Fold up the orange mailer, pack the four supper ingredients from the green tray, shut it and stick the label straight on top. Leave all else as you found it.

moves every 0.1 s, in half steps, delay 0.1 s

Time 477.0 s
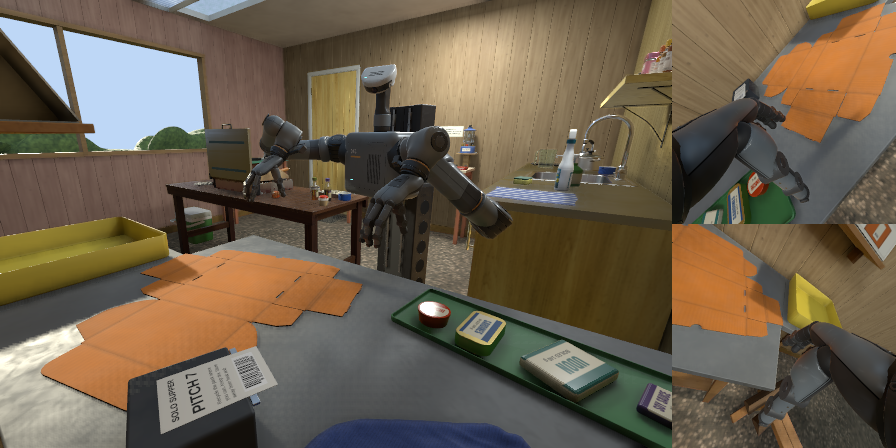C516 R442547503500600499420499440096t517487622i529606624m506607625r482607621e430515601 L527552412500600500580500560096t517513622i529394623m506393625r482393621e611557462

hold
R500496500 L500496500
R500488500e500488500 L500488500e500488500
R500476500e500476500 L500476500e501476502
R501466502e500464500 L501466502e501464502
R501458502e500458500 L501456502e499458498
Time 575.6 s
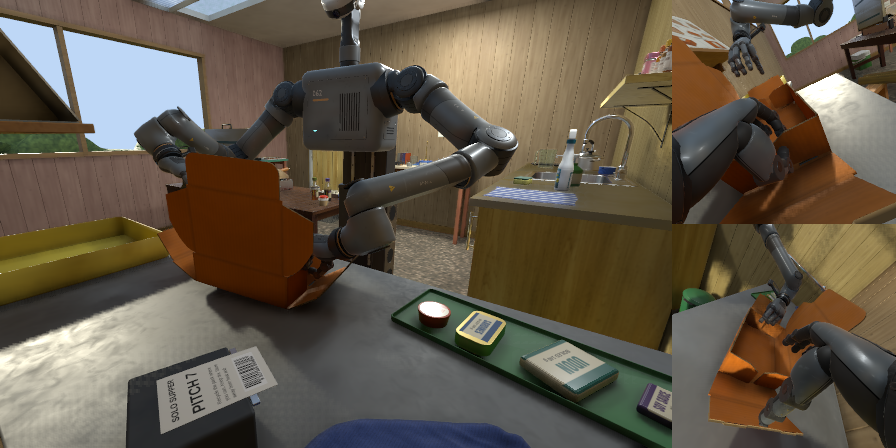C516 R414541435517598487579479443096t517487622i529606623m506607625r482607621e408521535 L483574408473591532587537468000t517466607i524449608m506455563r486457555e585507424

R483504504502502496500t500517502i498484501m500488500r501487500 L503516500508504497500
R468506510503504493500t500512501m500488500r501488500
R456508517503506490500i499492499m500489500r501488500
R446512521504508488500i499490500m500488500r501488500
R440514523504508488500t500501498i499495500m500488500r501489500
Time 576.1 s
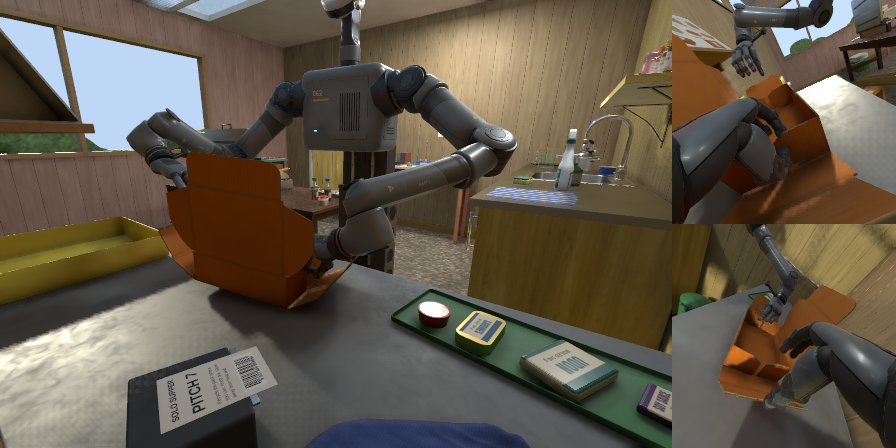C516 R407542439522597488576475439069t517504625i527588625m506592625r484590621e407520536 L483574409474590534587537468000t517465607i524449608m506455563r486457555e584507424

R437514525504508485500t500506499i500495500m500495500r500495500
R437516525504510485500t500509500m500496500r500497500
R443528523503510483500t500505500i500494500
R451542520502510482500t500499500i500499500m500499500r500499500
R465552513499510481500t500499500m500499500
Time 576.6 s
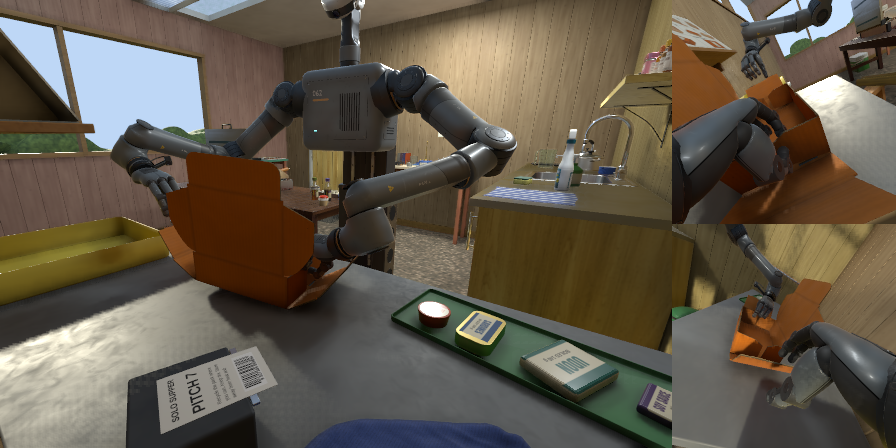C516 R392548446536593488566466433053t517511624i526579625m506582625r484582621e406518538 L482574409474590534587537468000t517465607i524449608m506455563r486457555e584507424

R479556508497508482500t501513499i500495499m500496499
R492554503498506487500t500503500i500501500m500499500
R503548498499504491500
R508538494500502493500
R508530494499500496500
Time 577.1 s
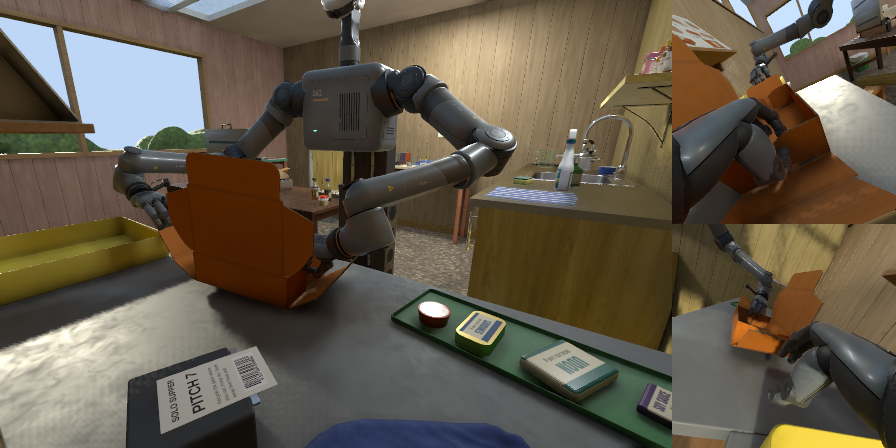C516 R389561448547587484556456430050t517514624i527580625m506580625r484582621e408521535 L482574409474590534587537468000t517465607i524449608m506455563r486457555e584507424

R516520488499498498500
R531514481497494500500
R546494475497492502500
R558472471497492502500
R564460469496494501500
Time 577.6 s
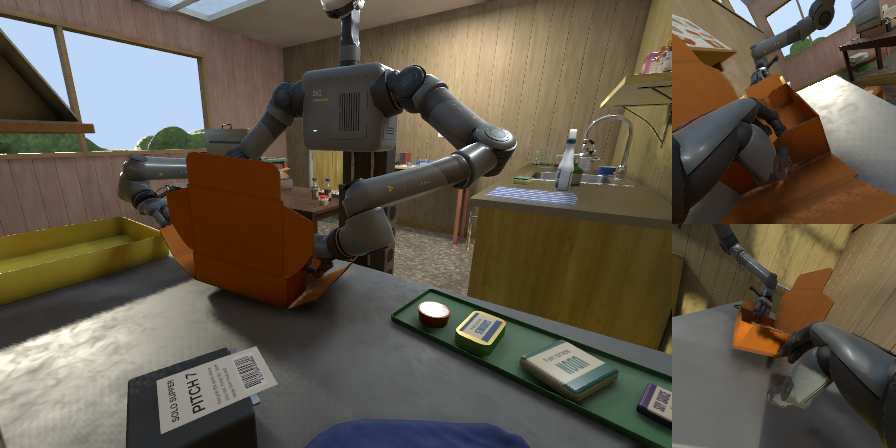C516 R397562444549586484559454433051t517513624i527581625m506581625r484582621e411523533 L482574409474590534587537468000t517465607i524449608m506455563r486457555e584507424

R567460467494492499500
R572470463495492496500 L502518499504502499500t501493498i500508497
R575484461495492496500
R575498461493492497500
R574512462493490500500i500501500
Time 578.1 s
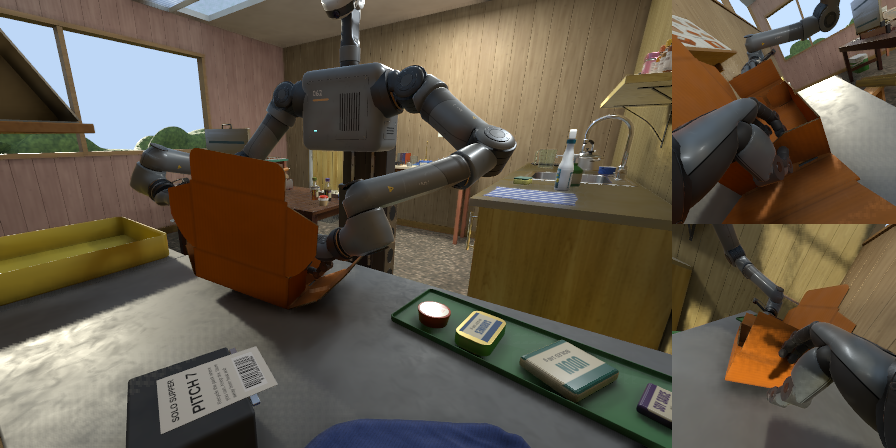C516 R419555434551584483563450441051t517513624i527580625m506581625r484582621e417528532 L482574409474590534587538468000t517465608i524449608m506455563r486457555e584507424

R562526466494486509500
R545540470496480518500i500502500
R529544479499480523500m500502500
R515538487500482524500 Lt501492496i499509494
R510528493503486522500m500503501
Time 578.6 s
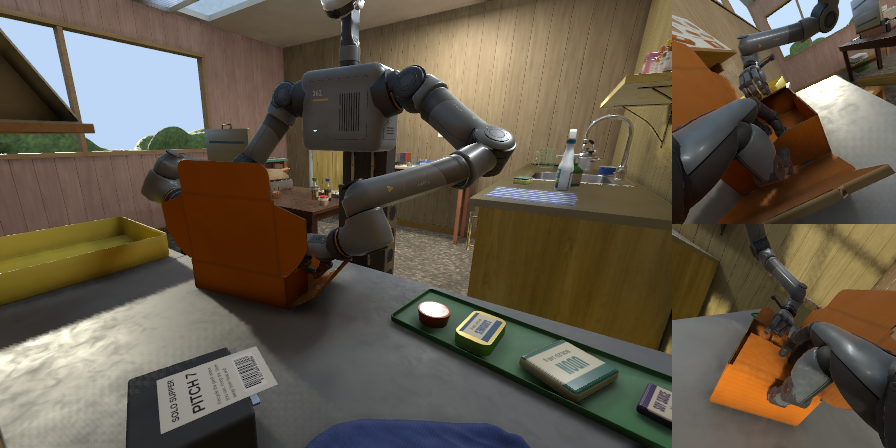C516 R429562429542590486577457453051t517513624i527581625m506579624r484582621e419529527 L482574409474590534587537468000t517466608i524448610m506455563r486457555e584507424

R508516494506494518500m500503501
R505512494507500517500
R505510494507500517500i500499500
R504506495506500513500
hold
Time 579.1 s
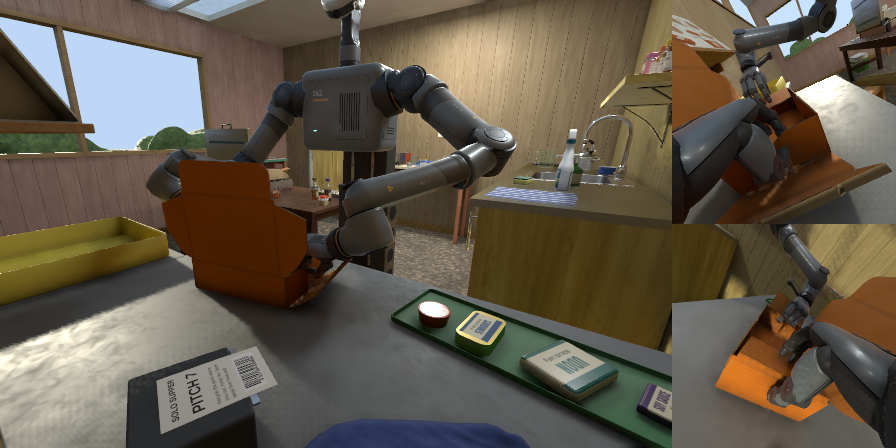C516 R430566428527596492585472455053t517513624i527581625m506583625r484582621e417527525 L482574409474590534587537468000t517466608i524448609m506455563r486457555e584507424

Rm500499500
hold
R499504496t500501500i500499500m500500501r500499500
R499510496503498508500t500504500i500495500m500499500r500495500
R499518498508496519500m500500499
R499522498510496525500t500505500i500495500m500500499r500495500
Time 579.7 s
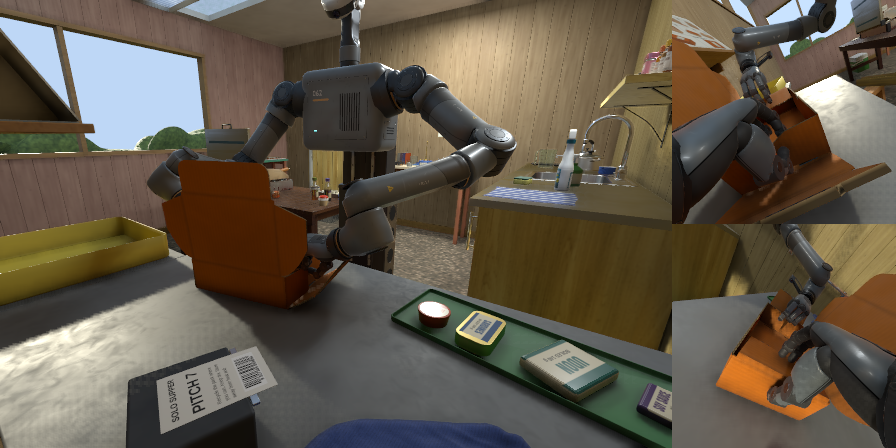C516 R430566428524597494586476455051t517514624i526579625m506583625r484580621e417527524 L482574409474590534587537468000t517466608i524448609m506455563r486457555e584507424

R498524501509496523500t500504500i500501500r500501500
R497522502507496517500t500504499i500501500r500502500
R494522502505496511500t500504499r500502500
R494522502503494505500t500504500
R496520501502494503500
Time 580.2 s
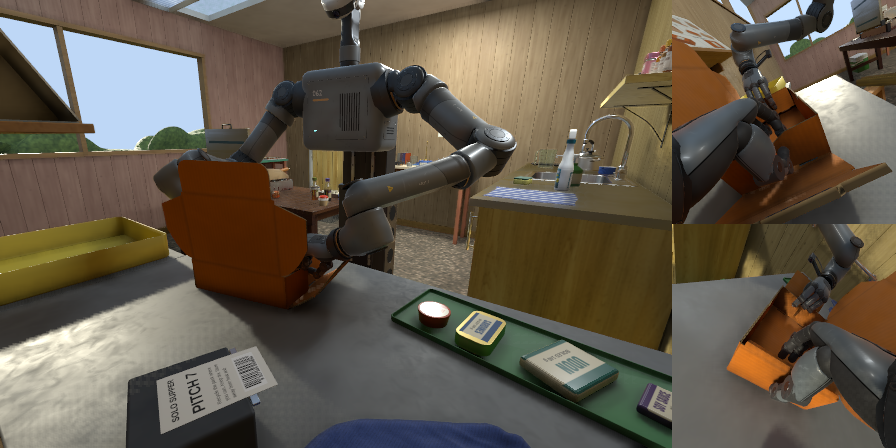C516 R429571429507600501590494457042t517520623i526576624m506583624r485579621e416526523 L482574409474590534587537468000t517466608i524448609m506455563r486457555e584507424

R499518498503494505500t500503500
R499514496507496507500t500503500
R498510494t500503500
R498510494502498503500t500503500
R498510497t500503500
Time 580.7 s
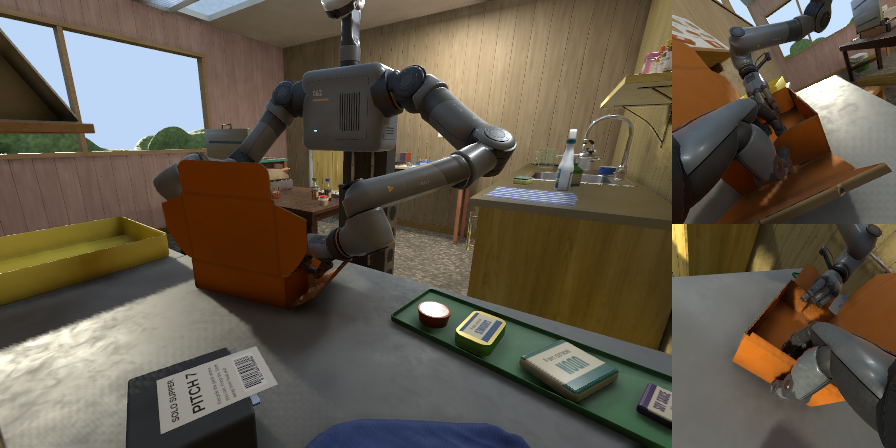C516 R428575429503600505592499460038t517525624i526576624m506583624r485579621e415525520 L482574409474590534587537468000t517466608i524448609m506455563r486457555e584507424

R498508497t500503500
R496508498
Rt500502500
R499506498t500502500
R499506498
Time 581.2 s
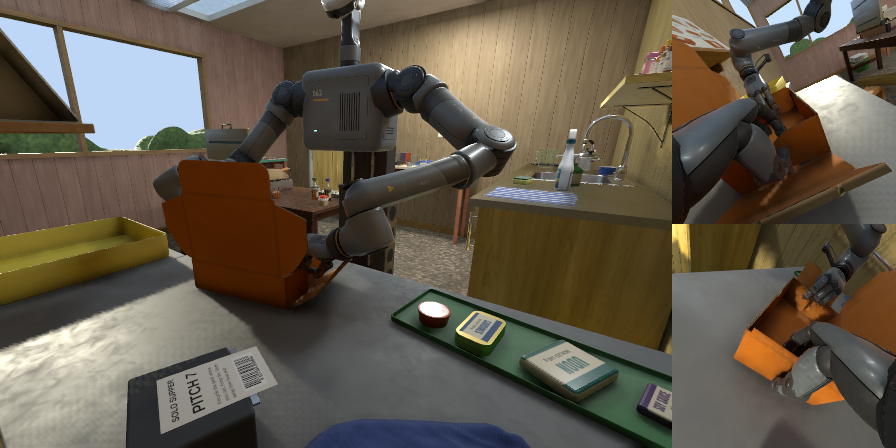C516 R428576429502600505592500461035t517529624i526576624m506583624r485579621e415525520 L482574409474590534587537468000t517466608i524448609m506455563r486457555e584507424

R498506497t500502500
R498506497t500502500
Rt500502500
Rt500502500
Rt500502500
Rt500499499i500499500
Rt500507498i500495500m500498500r500499500 L499502496500500500500
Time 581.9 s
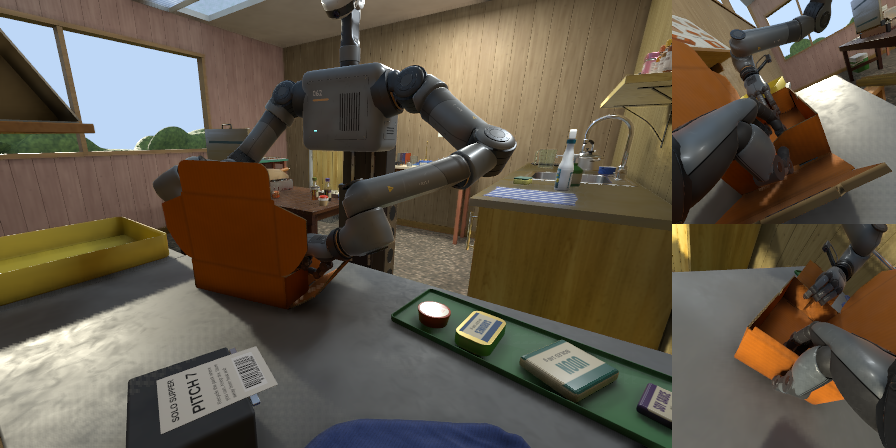C516 R427576429502600505592500461031t517532624i526576624m506583624r485579621e415525520 L482574409474590534587537468000t517466608i524448609m506455563r486457555e584507424

Rt501514495i499491499m500495500r500498500
Rt502518494i499490499m500494500r500497500 L499504498
Rr500497500
Rt502515495i499490498m500497499r500497500
Rm500497499r500497500
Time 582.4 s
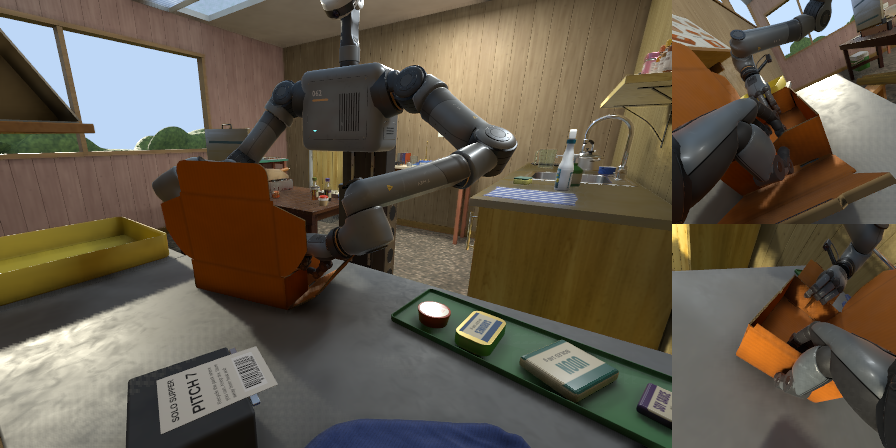C516 R427577429502600505592501461021t517538622i526573624m506577624r485576621e415525520 L482574408474591534587537468000t517466608i524449609m506455563r486457556e584507424

Ri499489498r500497500 L502500499500500500500
Rt501513495r500497500
Ri499488497m500499500
Rr500497499
Rt502512496r500497499
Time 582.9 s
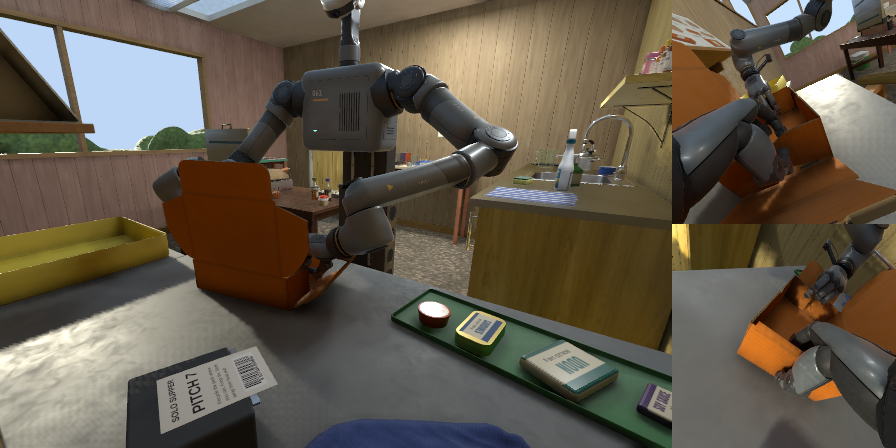C516 R427577429502600505592500461017t517540621i526572624m506574623r485573621e415525520 L482574408474591533587537468000t517466608i524449609m506455563r486457556e584507424

R500504500t503521491i499483495m500496499r500495499 Lt501496498i500504498
R502508499t504527487i498479494m500494499 Lt501500500i500501500
R502508499t504528486i498478493m500494499r500495499 Lt500501500i500499500
Ri498478493m500494499r500494499 Lt500502500i500498500
Ri498478493 Lt500502500i500497500
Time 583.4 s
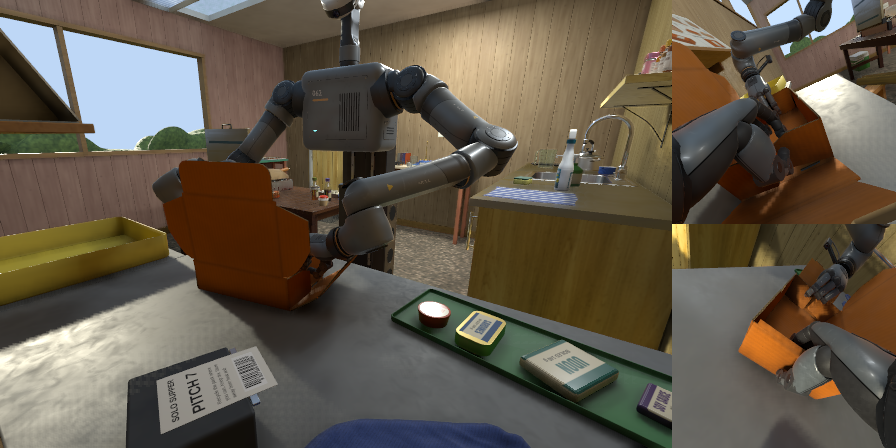C516 R427578429502600505592500461011t517543620i526570624m506572623r485571621e416525520 L482574408474591533587537468000t517467608i524448609m506455563r486457556e584507424

Rt505525487 Lt500503500i500497500
Rr500494499 Lt500508500i501489500m500501504r500502504
Lt500512500i501484500m500502507r500503506
L502496499504502499500t500511501i501485500m500502508r500502507
L509486499506502498500t500506500m500500506r500501506
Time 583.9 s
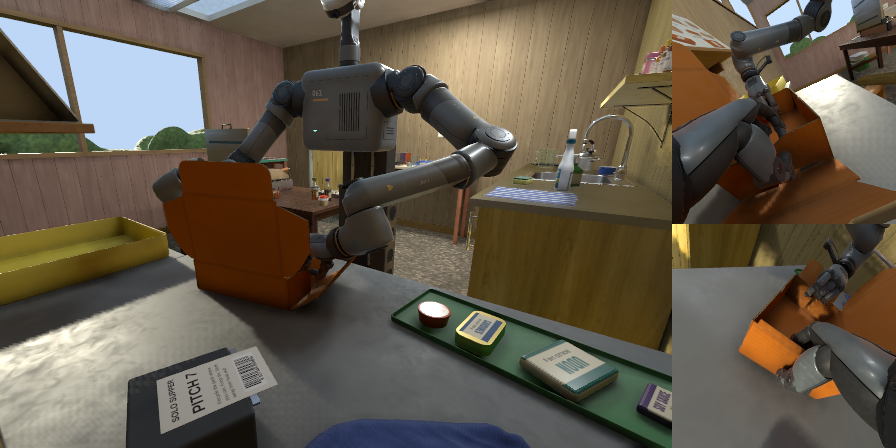C516 R427578429502600505592500461010t517543621i526569624m506571623r485570621e416525520 L482574408474591534587537468012t517475608i525437609m506456567r487459560e584507424

L518462497502498499500t500501500m500499505r500500504
L524432493493494497500t500498499r500500503
L531418488487488495500
L534422486481480491500e563414502
L537432486479476491500e562404508
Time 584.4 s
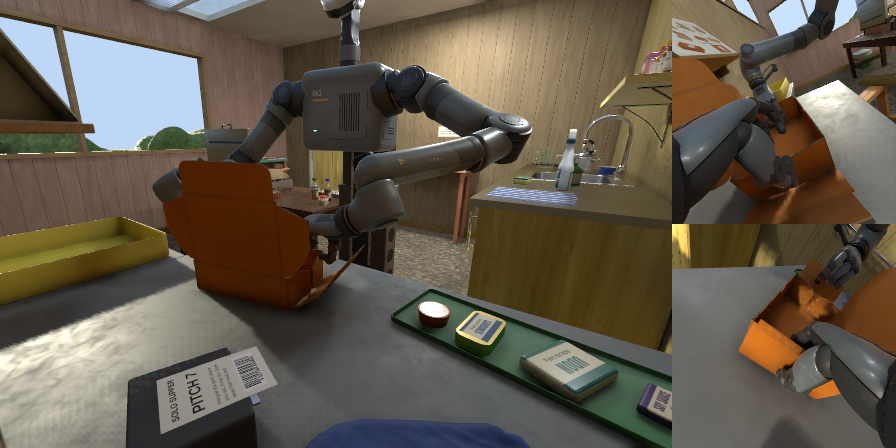C516 R427578429502600505592500461010t517543621i526569624m506571623r485570621e416525520 L488559406475593527590533472020t517479607i526429609m506456574r487460567e596493424

L536436485477476492500e553400512
L532442487480478492500
L526452489483482493500
L517470493489488495500
L508488497496496498500
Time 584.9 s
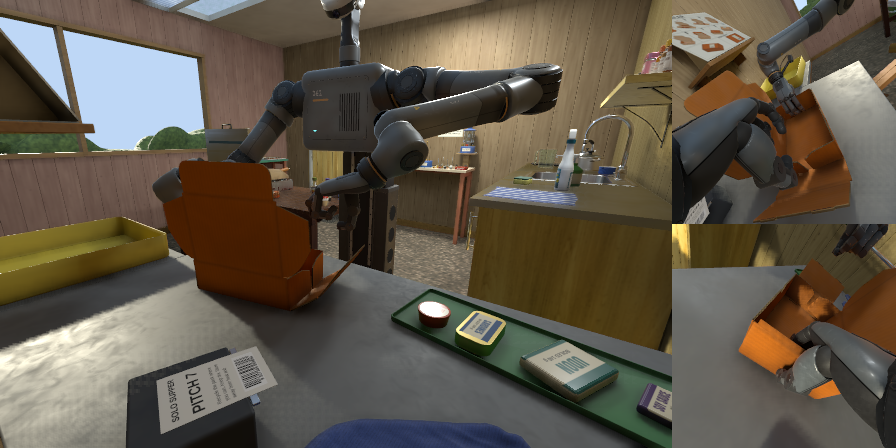C516 R427578429502600505592500461010t517543621i526569624m506571623r485570621e416525520 L496544402479598506596522485020t517479607i526429609m506456574r487460567e605473427

hold
Rt505524488m500495498r500494498
hold
L499500498
hold
Lt500502503i500497505m500500504r500500501
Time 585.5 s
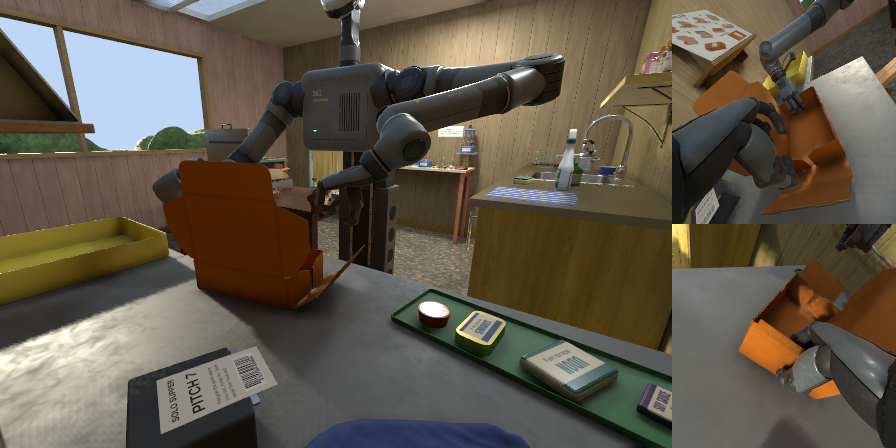C516 R427578429502600505592500461010t517543621i526569624m506570623r485570621e416525520 L497542402479598504597521486020t517479607i526429609m506456574r487460567e606470428

Lt500510512i501486513m500496521r500501513
Lt500524516i502474515m500475542r500487540
Lt500528511i503471508m500451543r497456552
Lt500523503m500443527r495440539
Li501492498m500466509r496451515
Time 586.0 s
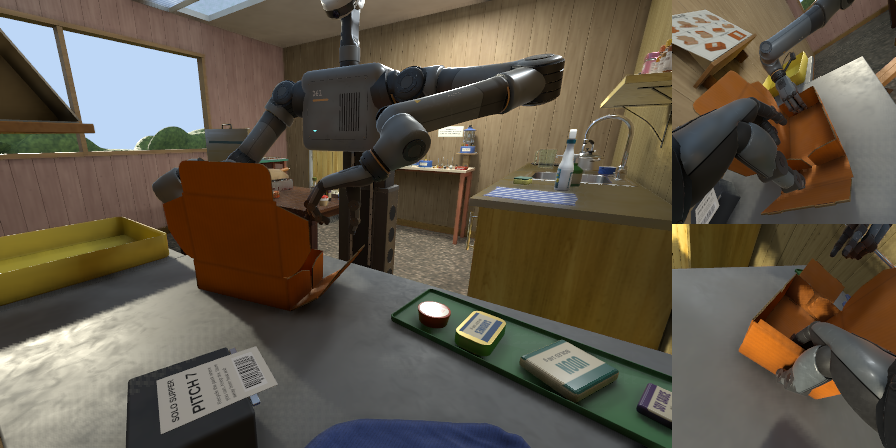C516 R427578429502600505592500461010t517543621i526569624m506570623r485570621e416525520 L497543402479598504597521486087t516508623i529396624m506412624r485423622e606470428

Lt500505498m500481500r497472500
Lm500492499r499487498
hold
hold
hold
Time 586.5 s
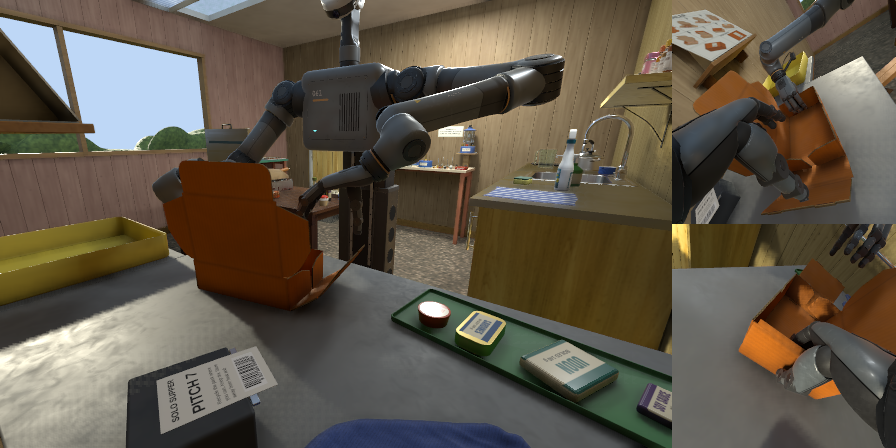C516 R427578429502600505592500461010t517543621i526569624m506570623r485570621e416525520 L497543402479598504597521486096t516513621i529394623m506393624r482393621e606470428

Rt505523489
L503502498t500489502i499509501m500504500r500504500
L513504494501498502500t500483502i499514501m500510500r501509500
L524506488504496502500t500482502i499515501m500512500r501511500
L536510482508496504500t500486500i499513500m500512500r501511500
L547512476511494505500t500494500i499512500m500512500r501511500
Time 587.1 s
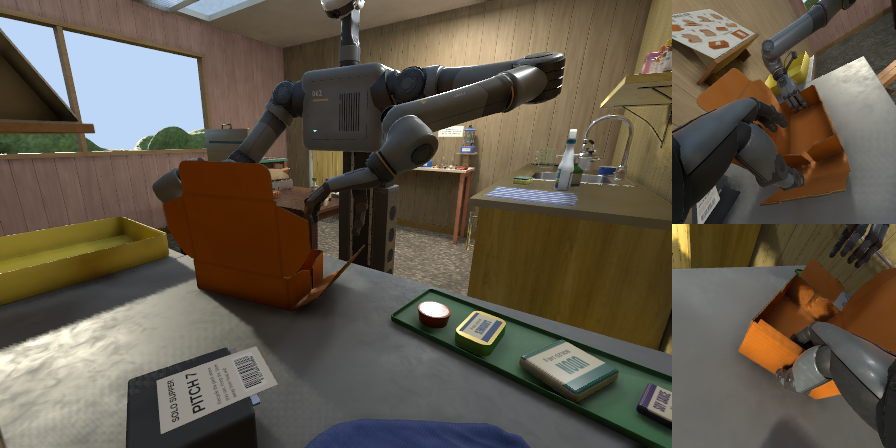C516 R427578429502600505592500461010t517543621i526569624m506570623r485570620e416525520 L500543400478597505597522488073t516496624i528409625m506404624r483403621e607469429

L556514472512494506500t500494500i499506500m500512500r501511500
L561516472513492508500t500495500i500501500m500500501r501509500
L564518472514492510500t501484499i500505500m500500499r501506500
L561524472514492510500t500499500i500502500m500504500r500502500
L551536476515490511500t500495500i500505500m500505500r500502500
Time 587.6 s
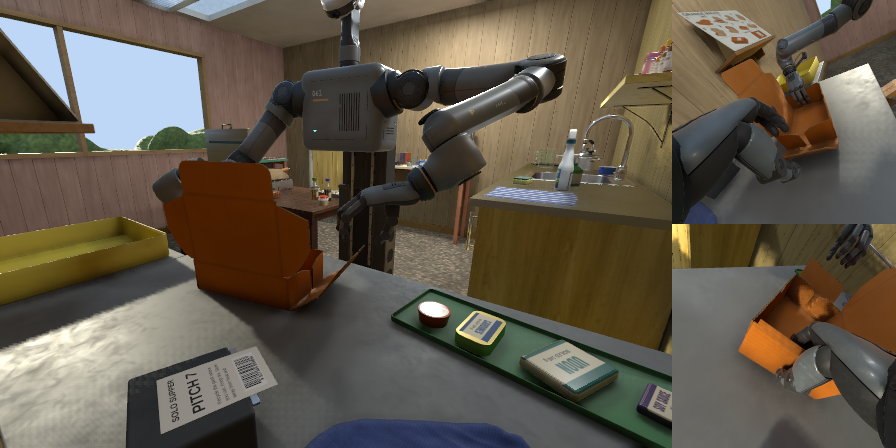C516 R427578429502600505592500461010t517543621i526569624m506570623r485570620e416525520 L516547393470594514595531498050t517482623i527419625m506412624r484417621e611469434

L543548482514490512500t500506500i500499500m500505500e512572528
L532554487512492514500t500504500e509590533
Rt504522489 L520556493509492513500m500502500e500588532
L503550498507494510500e492570520
L494542502505498507500e488554511
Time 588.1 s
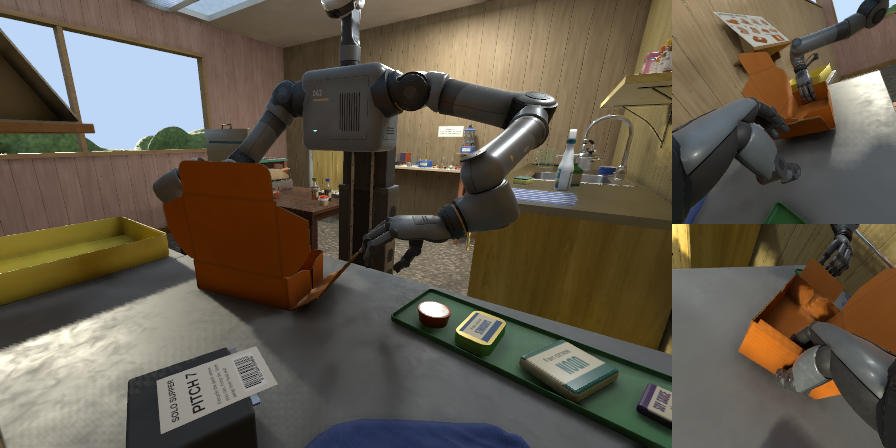C516 R427578429502600505592500461010t517543621i526569624m506570623r485569620e416525520 L524560390457588522590542509051t517487623i527419625m506419624r484419621e613487441

L490532503502500506500e488536504
L488522504501500504500e490522500
L479500508500502503500e494510499
L465482513498504501500e497496492
L449468519496506501500
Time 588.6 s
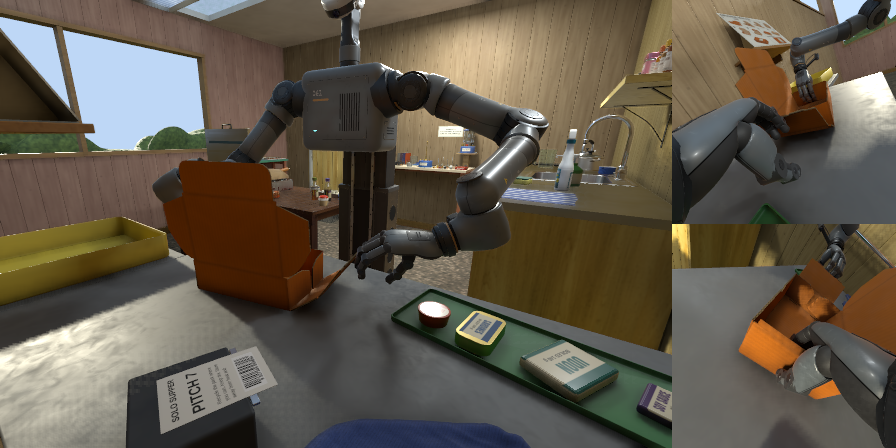C516 R427578429502600505592501461010t517543621i526569624m506570623r485569620e416525520 L520565392454585523588546509052t517487623i527419624m506419625r484419621e611496442

Rt504521490r500494498 L442464522496508501500
L435462526497508502500
L428464527496508505500
L425476529497508507500
L422490528497508510500e472522478
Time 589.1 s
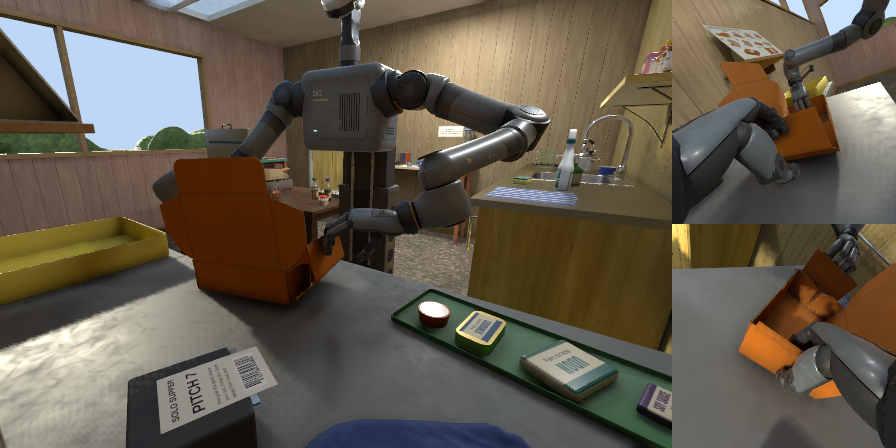C516 R427577429502600505592500461010t517542621i525568624m506569622r485569620e416525520 L503556398453585524588548501050t517487623i526422624m506419625r484419621e609495438

Rt505523489r500496499 L422506528496512508500i500496501e463532475
Rt505524489i499479492m500495498r500496499 L429520524492514503500i500496501
L442534519487516495500i500499500
L458542510482518488500i500501500
R500504500 L475540506482518486500t499497500
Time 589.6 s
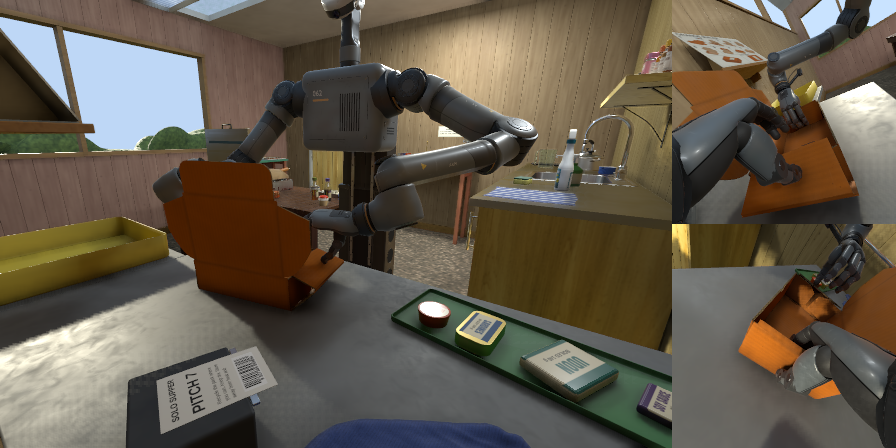C516 R427577429501600505592501461009t517543621i525568624m506569622r485569620e416525520 L485560405458588522587546483051t521486623i527419625m506419625r484419621e597502430

L483548504484516484500
R500504497500500497500 L483548504490510485500t494504501
R500504497 L480546507495504486500t492507502
L480546507495502486500t490508503
R499504498 L485548506496502491500t489508502
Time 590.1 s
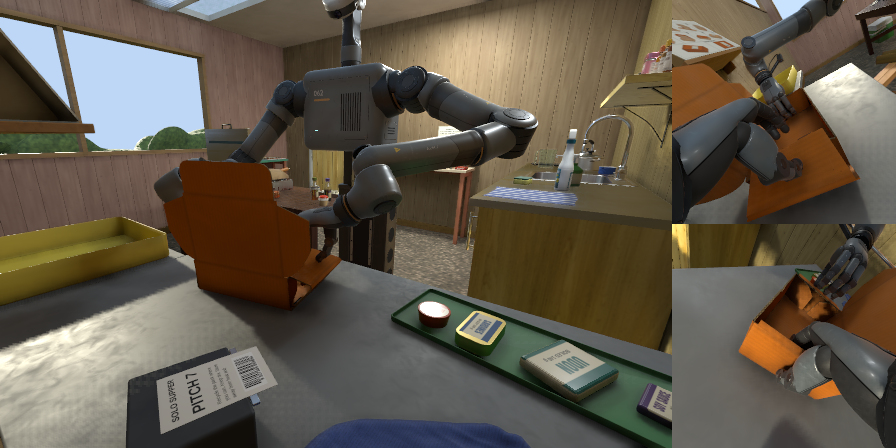C516 R428577429501600504592501461009t517543621i525568624m506569622r485569620e416525520 L483561405474596515592529473048t522484622i527419625m506419625r484419621e593498424

R495506493502500499500r500495499 L495504493502500499500t488506502 B500500500
Lt488504501
R498504494500500500500t505522490i498478492m500494498r500494498 Lt493501500
L502506499502500506500t497498500
R499504496 L502506499t499495500
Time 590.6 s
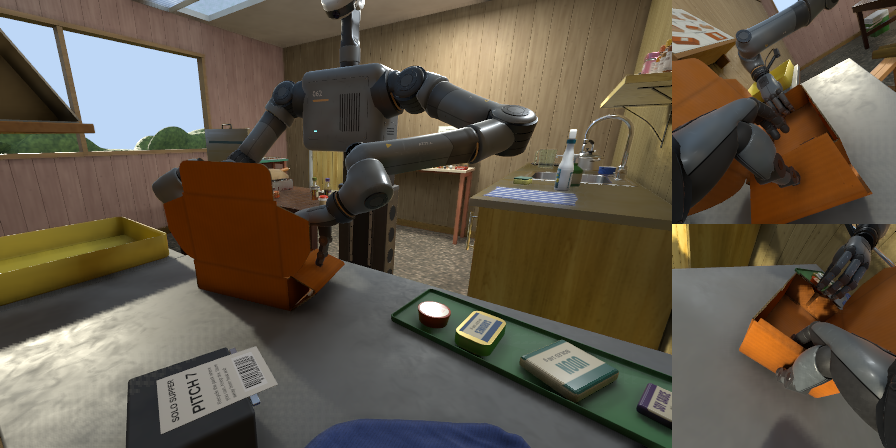C516 R427578429501600505592501461007t517544621i525568624m506569622r485569620e416525520 L482561405478597514593525473058t511494624i527419625m506419625r484419621e592496422

Lt501494500
Lt502493500
Lt503493499
R499504496 Lt504493499
Lt504494499
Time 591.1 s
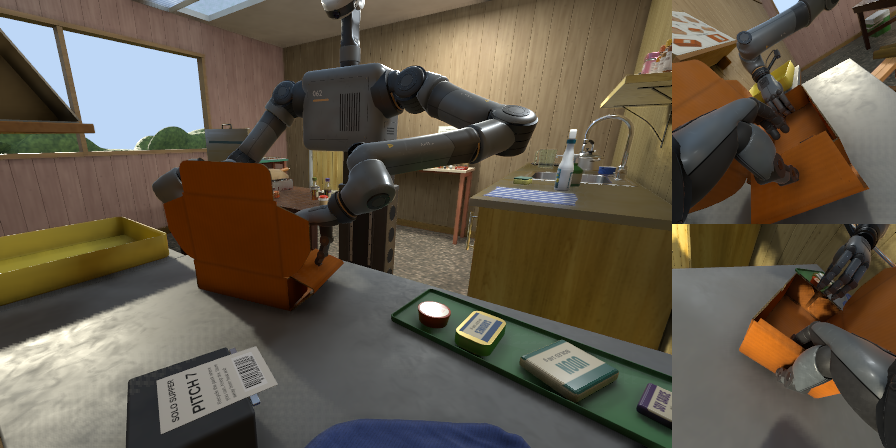C516 R427578429501600505592501461007t518544621i525567624m506569622r485568620e416525520 L483561405477596514593526473053t512489624i527419625m506419625r484419621e592496423

R499504496 Lt504495500
L498506501t505495500
R499504496
R499506496 L500494500t504496500
R499510496 L502476499t504496500
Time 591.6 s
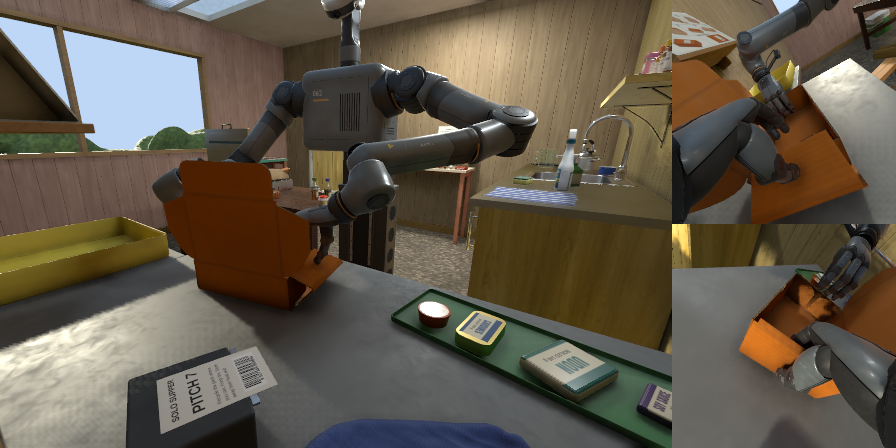C516 R427578429501600505592501461007t518544621i525567624m506569622r485568620e415525520 L482561405477596514593526473050t516486623i527419625m506419625r484419621e592497423

L513454494500498500500t502498500
R499510496 L525438490498494501500t501500500
L546440482496490501500t499503500e546434514
Rt503521490i498478492r499495499 L567454477493484500500t498504501e558418527
L567468477493482500500e551420530
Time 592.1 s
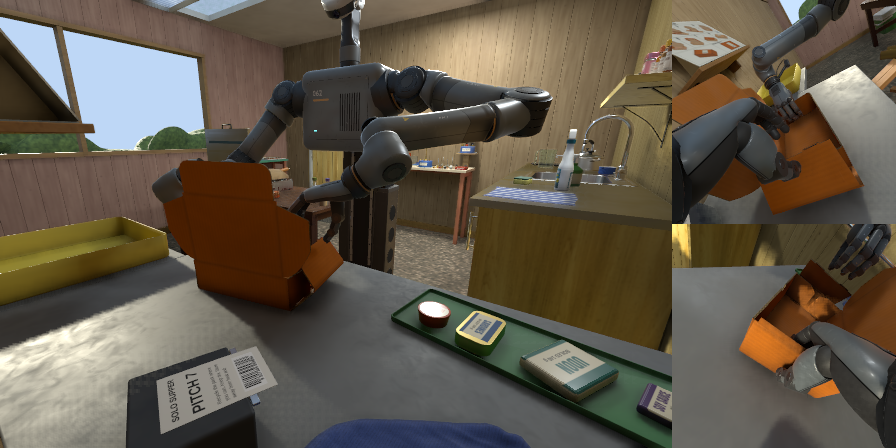C516 R427578429501600505592501461007t518545621i525567624m506569622r485568620e416525520 L490547402476596510594526477049t519485623i527419625m506419625r484419621e599487424

L553480482496486501500t499502500e536438526
L530490486497492500500
Rr499494498 L510498490
L501502494
hold
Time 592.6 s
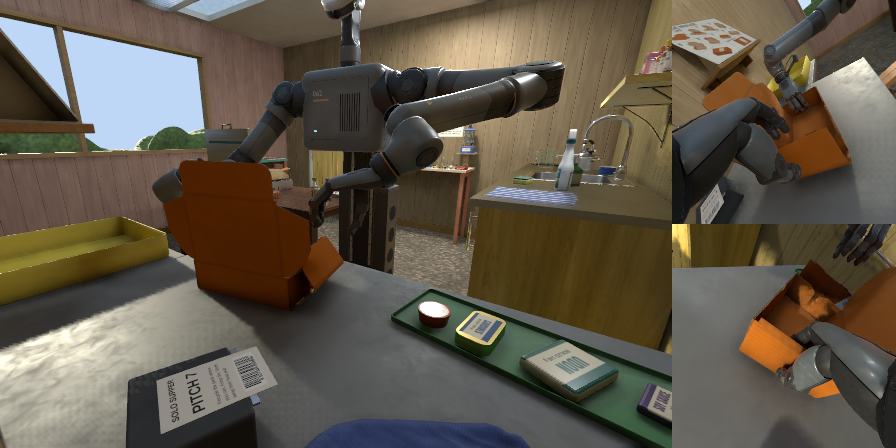C516 R427578429501600505592501461007t517545621i525567624m506569622r486568620e415525520 L500543399475597504596526485052t517488624i527419625m506419625r484419621e608473430

hold
hold
L498516494507502510500
L499532491513504518500
L500542490517506525500
L500546490518506529500
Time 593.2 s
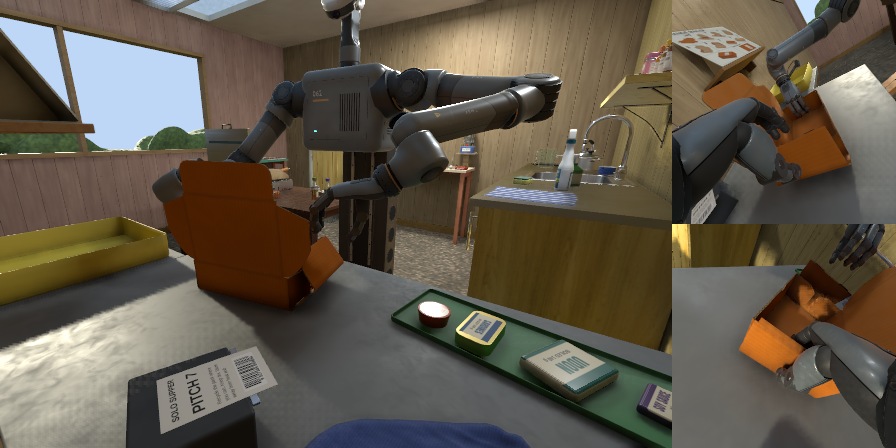C516 R427578429501600505592501461007t517545621i525567624m506568622r486568620e416525520 L500547399467594510593535485052t517488623i527419625m506419625r484419621e608479431

Rr499495499 L499548491518506529500
L497550492518506529500
L494554495516506530500
Rr499494498 L492556496515504531500
L488554501512504531500
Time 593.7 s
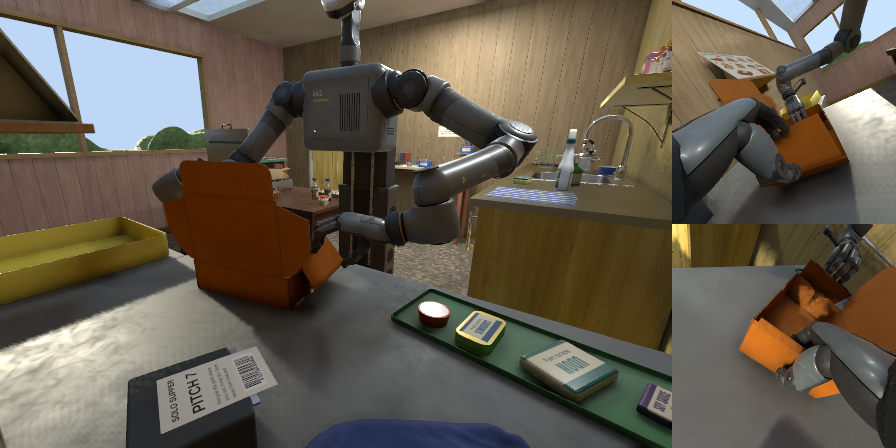C516 R427578429501600505592501461007t517545621i525567624m506568622r486568620e415525520 L498560399443578527578561487052t517488623i527419625m506419625r484419621e602504437

L480548507510502527500
Rr499495498 L466528511502502513500e467530501
Rr499495498 L457508516496504498500
Rr499495499 L458496517490504483500
Rr499495499 L462494515488502472500
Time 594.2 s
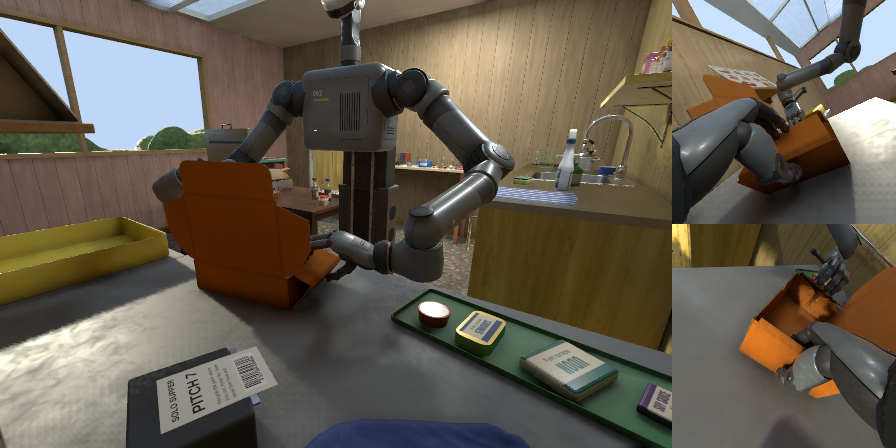C516 R427578429501600505592501461007t517545621i525567624m506568622r486568620e416525520 L489567403436571530571569485052t517488623i527419625m506419625r484419621e593515438

Ri499478491r499495499 L468494513484502467500t500499500
Rr499495498 L474496511485502469500t500499500
Rr499495498 L480500509486504473500e502456462
Rr499495498 L483504507487504475500
R499510496r499495499 L486506505490502475500
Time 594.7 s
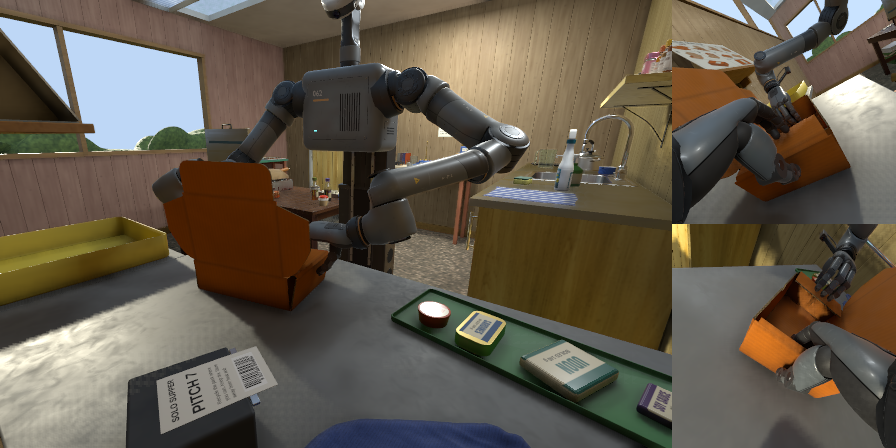C516 R427578429501600505592501461006t517545621i525567624m506568622r486568620e415525520 L484566405457588521585547476052t516488623i527419625m506419625r484419621e594506431

Rr499496499 L488506504490502475500
Rr499495499 L490508503489502478500
Rr499495499 L491506501493500483500
Rr499495499 L496504501496498491500t501499501
Rr499495498 L499504498
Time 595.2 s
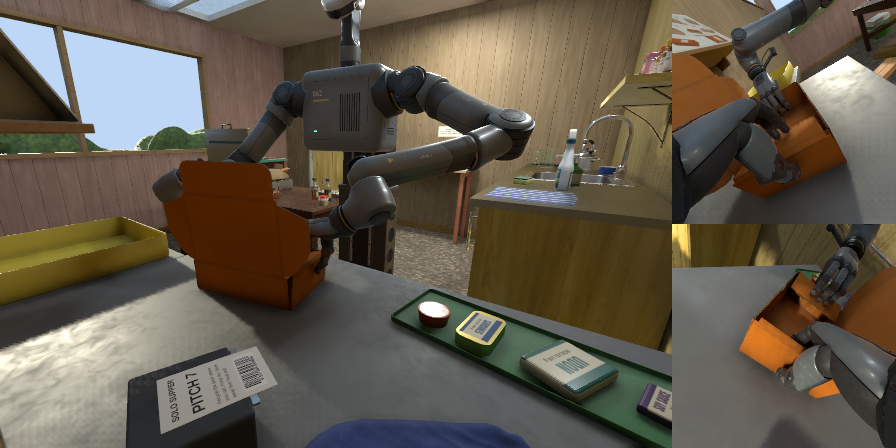C516 R427578429501600505592501461006t517545621i525567624m506568622r486568620e415525520 L482568406475596514592528472052t516488623i527419625m506419625r484419621e592498423

Rr499495498 Lm500501500
Rr499495498
Rr499495499 Lt501499500
Rt502516493i499483494m500496498r499497499 L498504497500502497500
R500504497499504498500t501506498i500494499m500499500r500499500 L497512500494504485500
R500496497499508498500t500499500i500501500m500501500r500501500 L494520502487506475500
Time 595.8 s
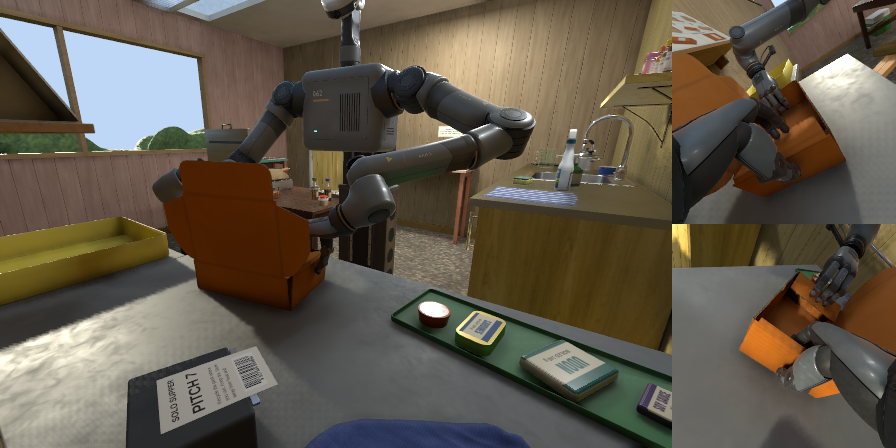C516 R427578429501600505592501461006t517545621i525567624m506568622r486568620e415525520 L483568406476596513592527472052t517487624i527419625m506419625r484419621e591498423

R500494497t500499500i500501500m500501500r500501500 L496524501486506473500t501499499
R499494498t500499500i500501500m500501500r500501499 L500526500489502478500t500500499
R500494500499500498500t501499500i500501500m500501500r500501499 L510530498493504483500
R500494500499500496500t500492501i500505500m500505500r500504500 L519528496496506488500t499501500
Rt500476501i501512499m500513500r499510500 L521524492500506493500
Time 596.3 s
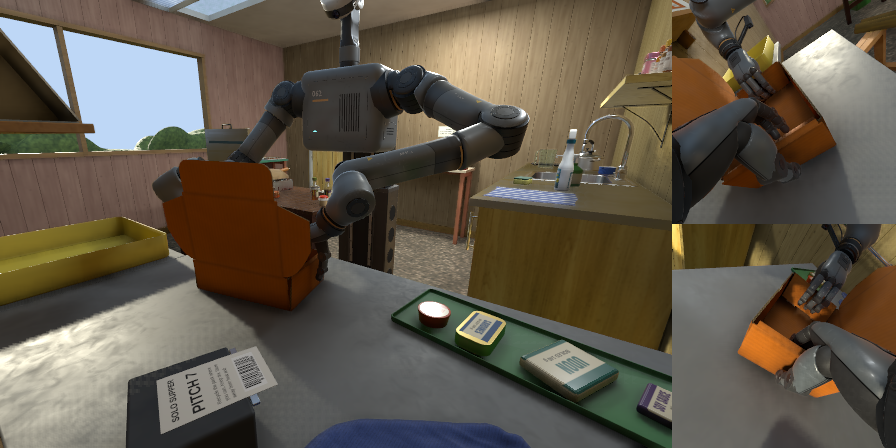C516 R427577429503600504591499458014t517541622i526571625m506572623r485572620e415526521 L483574405497600505594504467051t517486623i527419625m506420624r484419621e586497419

Rt500470501i502517499m500519500r499513501 L523520491
R497500502499502498500t500479501i501512500m500513501r499515500 L523512491503500500500
R495502503498502497500t500491501i500504501m500504501r499511500 L521504492502500503500
R491502504i500497501m500497501 L519502492502500503500e511490502
R486502505i500495500m500495500r500501500 L519504492502500503500i500502499e510492503
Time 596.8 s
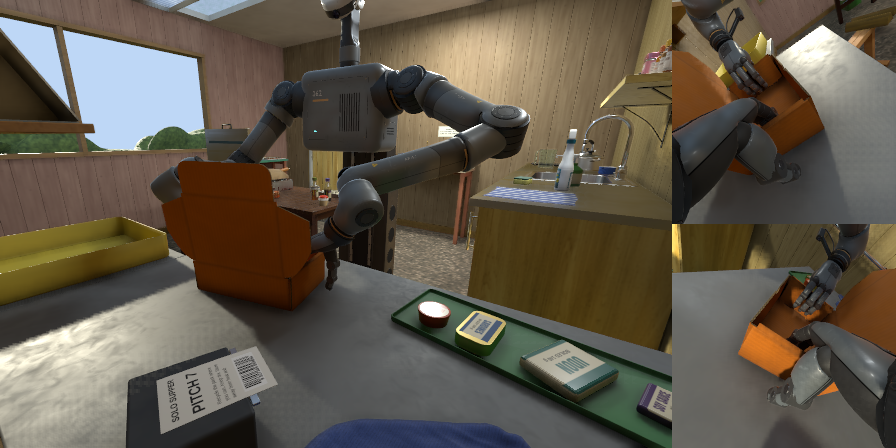C516 R427576429505600503590496458061t517512624i527588624m506590624r483591621e415526522 L489578403499600506593503464052t517487623i527418625m506418625r484418621e587497419

R483502507499500498500i499495500m500495500r501494500 L517504490502500503500r500501499e511494505
R481502508498500497500i500495500m500495500r501491500 L520504491502500503500
R478502511i499494500r501492500 L520504491i500504500m500504500r500503499
R474500511500500500500i499493500m500494500r501492500 L521504488i499507500m500507499
R475504510m500494499r501491500 L521508488i499510500m500509499r501508500
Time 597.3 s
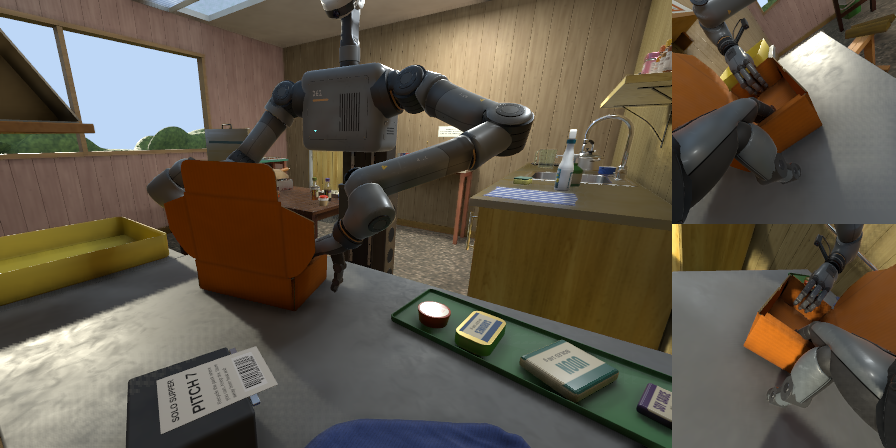C516 R424577431507600502591494458059t517512624i527587625m506588625r484589621e415525523 L492578403494600508593508463059t517487623i527412624m506412625r484413621e589496420

R476506507i499492500r501490500 L519514489i499513500m500512499r501510500
R479512508i499491500m500493499r501489500 L519520489i499515500m500515499r501513499
R480518507i499490500r501488500 L519524489i498517499m500516498r501514499
R479524508m500493499r501488499 L519530489i498518499m500517498r501515499
R479528508i499491500r501488499 L521536488i498519499m500518498r501516499
